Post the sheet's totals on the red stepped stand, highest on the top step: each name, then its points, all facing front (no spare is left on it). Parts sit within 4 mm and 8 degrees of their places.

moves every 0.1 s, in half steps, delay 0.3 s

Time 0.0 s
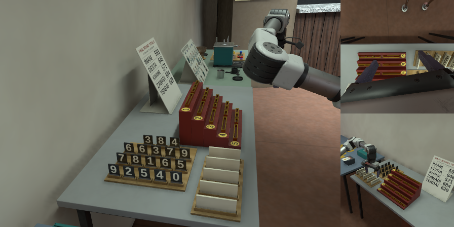C525 R594595516501600500498500400110e558552434

hold
B504498500
B514494500
B528488500
B541482500
B551478500
B558475501
B560475501
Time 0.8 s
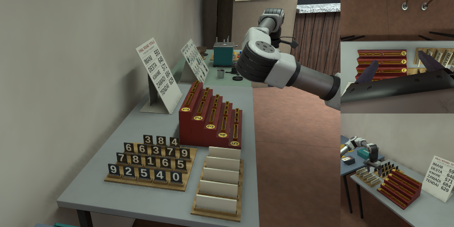C525 R585595520500600500498500400110e549551438

B557476501
B551478500
B541482500
B528488500
B513494500
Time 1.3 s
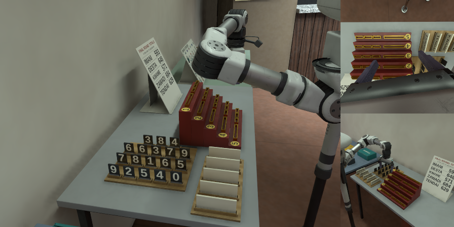C525 R556595533501600500498500400110e521552450

hold
hold
hold
hold
hold
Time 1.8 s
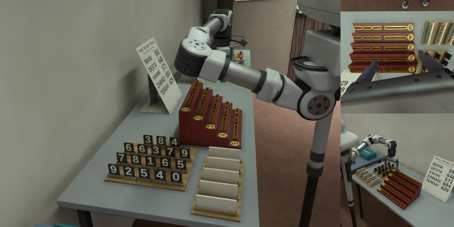C525 R549595536501600500498500400110e514552454

hold
R500504491500492500460
R495508480499482503460
R493512467500472504460
R493514460500464504500
R493516456500460504500
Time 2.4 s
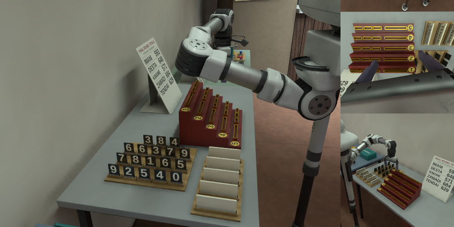C525 R549595535501600500501500400110e514551452

R492518454498458504460
R490518455498458504460
R490518455498458504460
R492518454498460505464e505496460
R492518454496460505500e496518468
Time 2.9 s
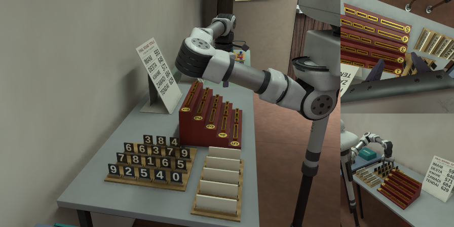C525 R547600524496600499537500407062e514548441

R493516456496458505500e495520471
R491516457498458504500
R491516457498458504500
R493518456495460503500
R493518456495460503500
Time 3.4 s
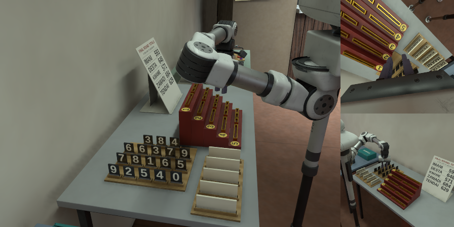C525 R545604513494600495567500426026e515550432

R493518456495458503500
R491516457497458502500
R494516457497458502500e505510465
R492516458495458503500e496528465
R494518457494458501500e500524468
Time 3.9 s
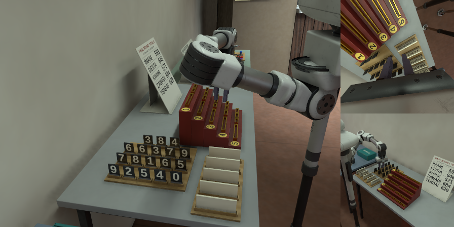C525 R543608503494599489587500451026e518547422

R494518457494460501500
R494516457494460501500
R494516457496458500500
R493516460496458500500
R495516459496458500500
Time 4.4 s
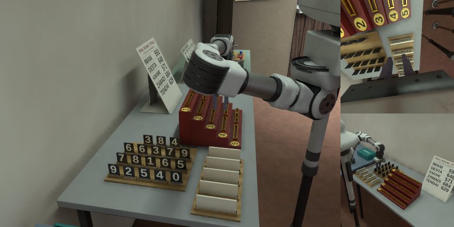C525 R541613491498598482599500489026e519550413

R495516459495460498500
R495516459495460498500
R495516459495458498500
R496516461495458498500
R496516461495458498500
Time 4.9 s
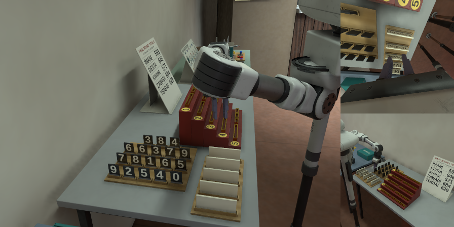C525 R540616482505598479598500521026e524549403

R496516461495458498500e520516459
R496516461496458498500e515542457
R497518463496460498500e516542454
R497518463496460498500
R497520463496458498500
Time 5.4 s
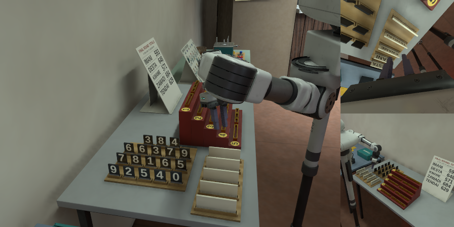C525 R539620472514597478583500555026e530552393

R498524464498458497500
R498528464497458495500
R498532464497460495500
R498536464497460495500
R499544466498460497500
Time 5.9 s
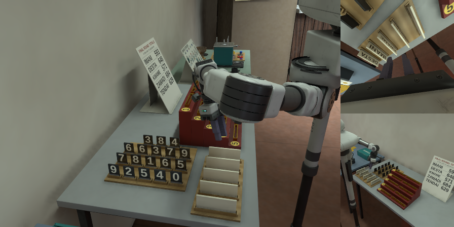C525 R538626462524595483558500581026e537556382

R498552471498466497500
R498558480499476498500
R499552489500488500500
R500540496
R500524500
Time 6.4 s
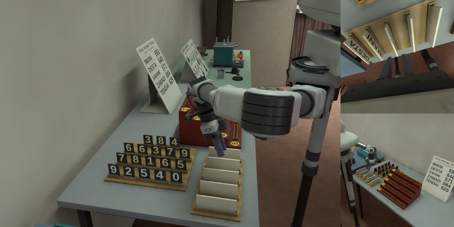C525 R537637454533594490529500596026e544561375

R500514500
R500506500500500500500
hold
hold
R496502500
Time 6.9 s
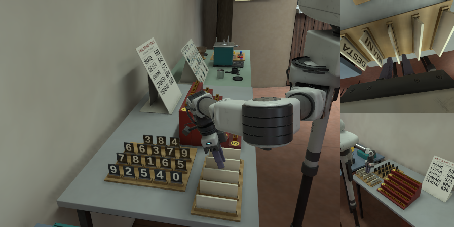C525 R537645453533594491526500597026e543564374

R493508499
R493520499
R498530501500500500489
R500538500
R500540500
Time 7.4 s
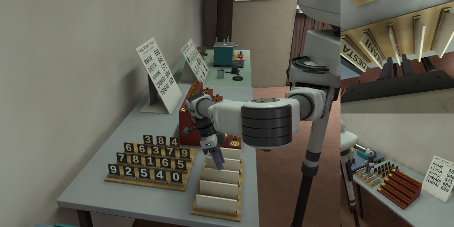C525 R536646453533594491526500597026e543565375

R500532500e495524498
R500520500
R500508500
hold
hold
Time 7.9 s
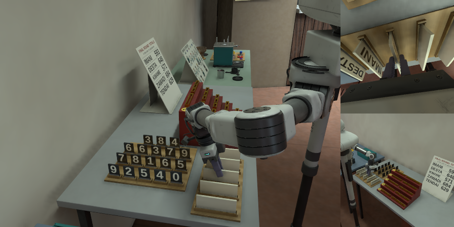C525 R537655453533594491526500597015e541571375

R500500500500500500485
hold
hold
hold
hold
hold
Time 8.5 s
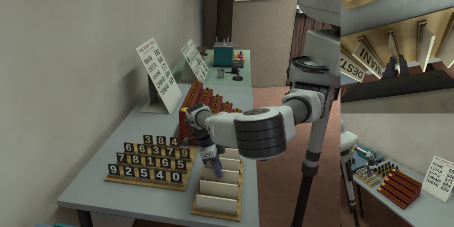C525 R537655453533594491526500597006e541571375

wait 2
R500478500
R501452502500502500500
R508426514500510500500
R514414529500520500500
R523416544500530500500
R526428554499536498500
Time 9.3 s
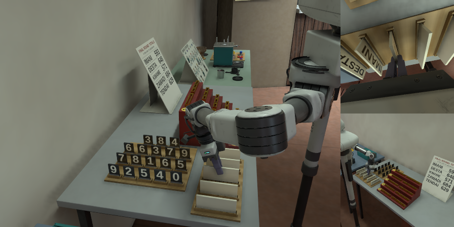C525 R537649453533594491527500596006e541566375

R530446561499540498500
R530458566499540498500
R530468566500540500500
R530476568500540500500
R530480570502540499500e445500598
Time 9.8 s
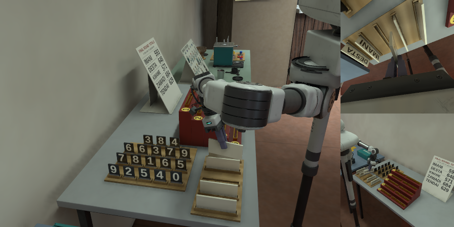C525 R543631466529594482553500585006e530557390

R530484573500540500500
R528486574502540499500
R528488574500540500500
R529492576500540500500
R528496578500540500500
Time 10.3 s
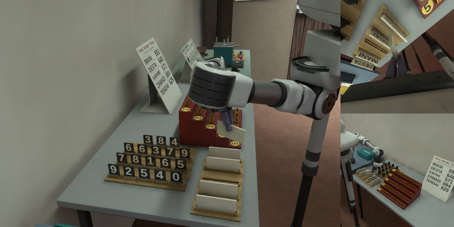C525 R550625483521594473579500562006e517556415

R526498579502540499500
R526498579502540499500
R525502580500540500500
R525506580500540500500
R523512581500540500500
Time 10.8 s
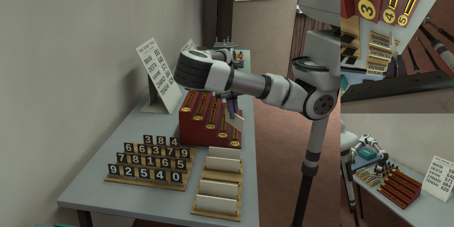C525 R558624503511594467595500531006e512556444

R523520581502540499500
R521536582502540499500
R518550577501538502500
R514562561501530502500
R510564542500520500500
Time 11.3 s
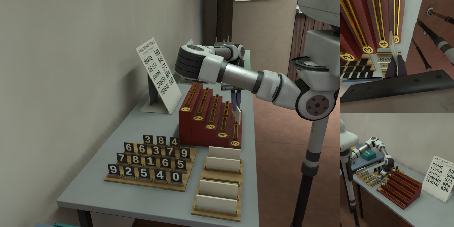C525 R564628525498594466600499492006e515560471

R505554520502510499500
R502540508
R500524500
R499514498
R499506498
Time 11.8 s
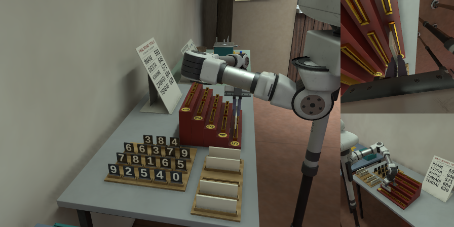C525 R567642535492594467597500476006e518567483

R500502500
hold
hold
R503502498
R505506497500502500500
R505514497
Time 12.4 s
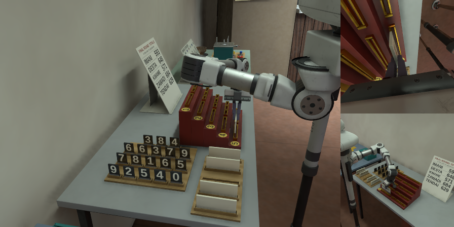C525 R567644534492594467597500477006e518568483

R502522499
R500530500e498526504
R500534500e498528504
R500530500e500518504
R500520500500500500512
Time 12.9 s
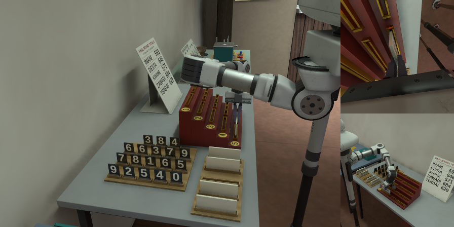C525 R567648534492594467597500476006e518571484

R500508500
hold
hold
hold
hold
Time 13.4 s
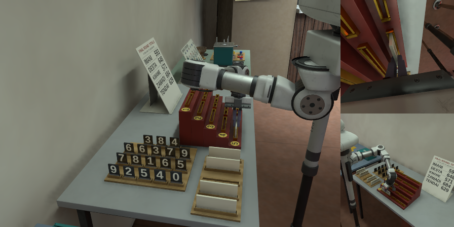C525 R567652534492594467597500476017e518574484

hold
hold
R499476498
R498452497
R490434487502508499500
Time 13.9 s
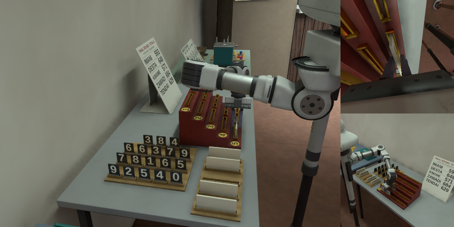C525 R567652534492594467597500476018e518574484

R481434474503520501509
R468448460506530499500
R456466451507536496500
R444484446507540496500
R438494448507540496500
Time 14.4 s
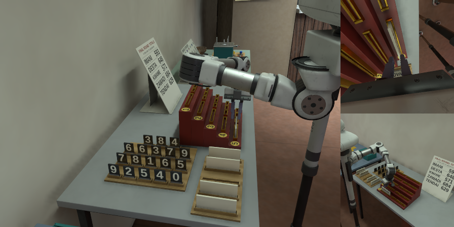C525 R564639529488595470594500465018e516565477

R436502449507540496500
R436506449506540494500
R436506449506540494500
R435506450505540493500
R434504452505542493500
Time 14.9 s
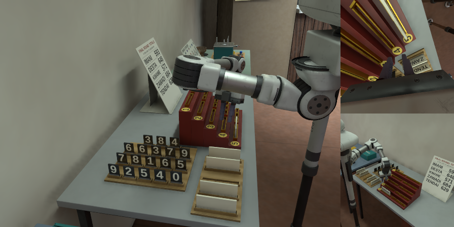C525 R549637516484597482576500435027e510563452

R431502456505542493500
R431500459505542493500
R430498462503540494500e519520411
R428496467502540492500e520516422
R428494470502542492500e522514433
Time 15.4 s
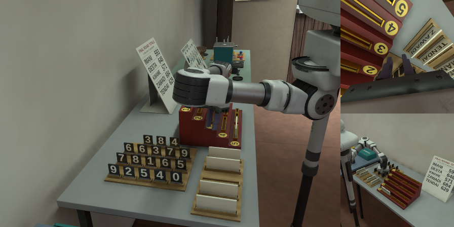C525 R532638505486599492548500412027e511566424

R425490473502542492500e520510443
R427486477502542492500
R426484480500540491500
R426484480500540491500
R427494481500542491500
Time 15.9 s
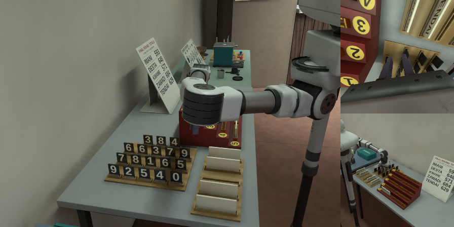C525 R514636498491600499515500401027e516569407

R431508484500540491500
R445530488499534494500
R459544493500524496500
R479546496499514498500
R492538498
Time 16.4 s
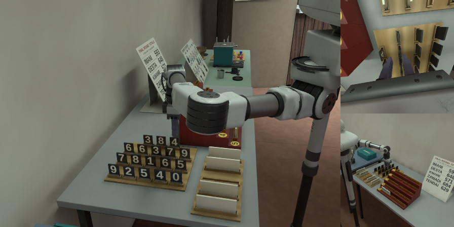C525 R495637493500600500479500402027e517573404

R500524500
R500514500
R500506500
hold
hold
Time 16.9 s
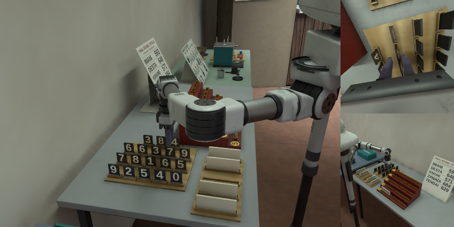C525 R494644493500600500475500403027e517577405

R500518500
R500534500500500500489
R500544500
R498540501
R501530502
R500520500
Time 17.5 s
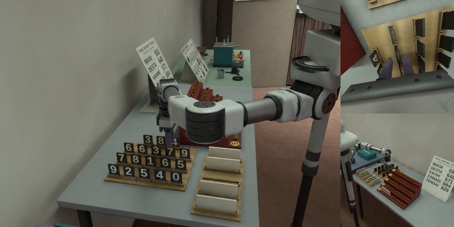C525 R494649493500600500476500403027e517580405

hold
hold
hold
R500500500500500500485
hold
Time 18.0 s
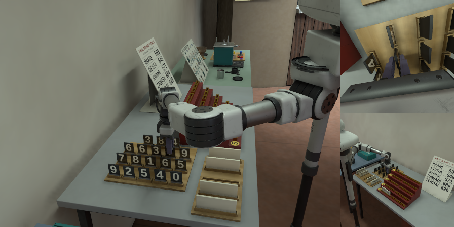C525 R493655493500600500476500403016e516582406

hold
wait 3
R500476500
R502448503500498500500
R508418514500492500500e498466505
R518406529500484500500
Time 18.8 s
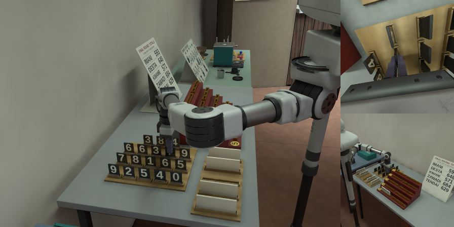C525 R493655493500600500476500403005e516582405

R536404544500472500500
R556410554500464500500
R575426556500460500500
R589438555500460500500
R596454556502458499500
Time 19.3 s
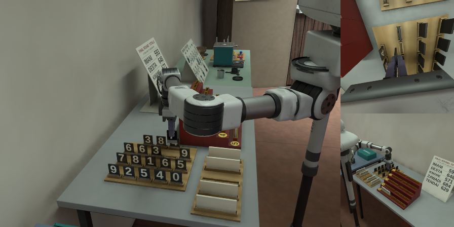C525 R499634499500600500490500401005e515571411

R598464559501458497500
R598478564501458497500
R597484569500458500500
R593492571500458500500
R591498575500458500500
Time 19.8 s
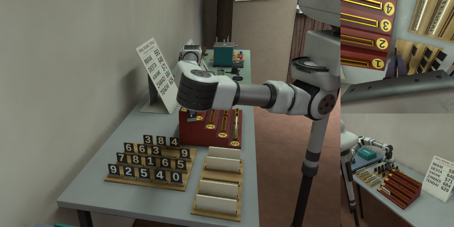C525 R521620513500600500525500403005e512561425

R587504580502456499500
R583508582502456499500
R580512584502458499500
R576514586502458499500
R573516588500458500500
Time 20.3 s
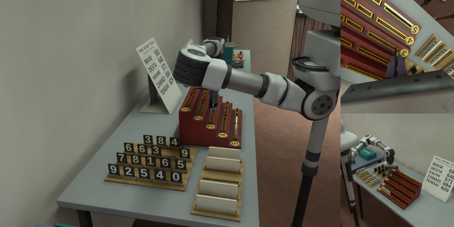C525 R544619532500600500558500419005e512554450

R569520590501458502500
R567526591503458501500
R565534590503458501500
R558548587502458499500
R554562582502460499500
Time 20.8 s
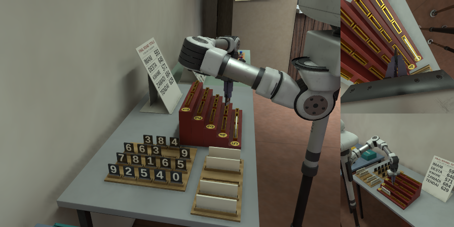C525 R563624554500600499583500445005e520553478

R541570564502470499500
R526570543500480500500
R511558519
R503542505
R500526500503500501500
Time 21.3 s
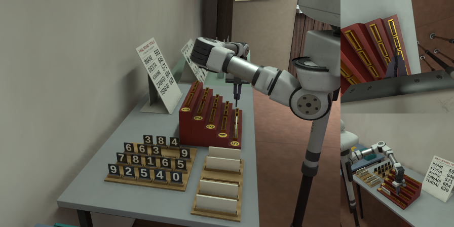C525 R577638573500600500596500473005e529561499

R500514500
R500506500
hold
hold
hold
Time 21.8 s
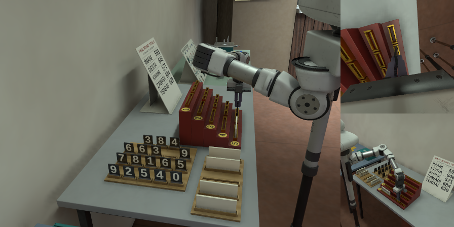C525 R577646574500600500597500476005e530565500

R498508501
R497518499
R497524499
R500524500
R500520500498498501500
R500514500498498501512
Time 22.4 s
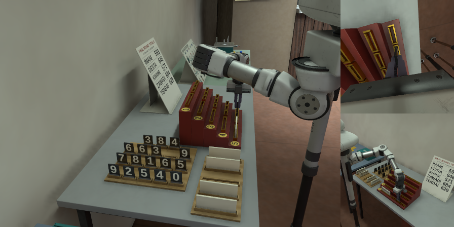C525 R577648574500600500597500476005e529566500

R500506500
hold
R500502500
hold
hold
